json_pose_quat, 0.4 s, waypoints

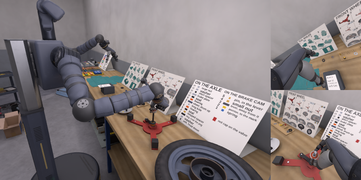R 413 -530 132, 1 42 -91, 100 -3 0, 16, tips 16 26 125, 16 70 125, 6 45 63, -10 43 56, -22 42 51. L 573 148 319, 0 0 -100, -100 0 0, 96, tips 15 12 123, 21 -106 124, 4 -106 125, -13 -107 122, -28 -104 102. Base. Camera -177 -1019 523, 63 70 -34, 75 -66 2
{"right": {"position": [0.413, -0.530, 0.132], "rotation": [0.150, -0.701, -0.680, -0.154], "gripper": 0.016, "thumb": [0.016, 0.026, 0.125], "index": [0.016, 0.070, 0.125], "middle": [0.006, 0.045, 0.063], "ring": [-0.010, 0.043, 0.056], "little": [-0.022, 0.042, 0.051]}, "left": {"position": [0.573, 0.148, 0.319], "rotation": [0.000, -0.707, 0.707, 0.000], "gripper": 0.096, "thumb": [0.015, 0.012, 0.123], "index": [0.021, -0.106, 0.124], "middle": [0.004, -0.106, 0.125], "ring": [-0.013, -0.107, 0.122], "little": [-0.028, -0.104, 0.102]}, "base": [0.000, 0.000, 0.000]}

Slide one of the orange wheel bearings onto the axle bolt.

{"right": {"position": [0.413, -0.530, 0.089], "rotation": [0.149, -0.701, -0.680, -0.154], "gripper": 0.001, "thumb": [0.016, 0.040, 0.121], "index": [0.017, 0.056, 0.122], "ring": [-0.010, 0.044, 0.055]}}
